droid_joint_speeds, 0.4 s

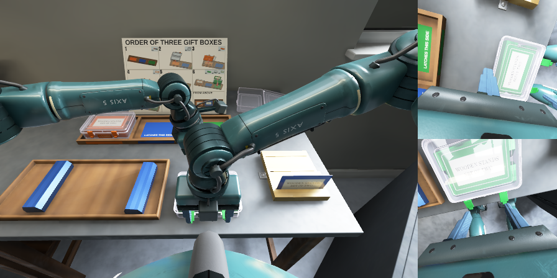R joints 102 13 -107 121 -87 72 -75, 294 1 76, 0 0 -100, 1 -100 0, 74. L joints 90 26 -95 95 -86 70 -21, 462 16 86, 1 -27 -96, -100 -1 0, 0. Torso joints 322. Base. Head 0 43. Camera 112 0 476, 73 0 -68, 0 -100 0

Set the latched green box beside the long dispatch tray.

[0.00, 0.00, 0.00, 0.00, 0.00, 0.00, 0.00, 0.33, -0.01, -0.07, 0.00, -0.06, -0.01, 0.00, 0.01, 1.00, 0.000, 0.000, 0.000, 0.000, 0.00, 0.00]
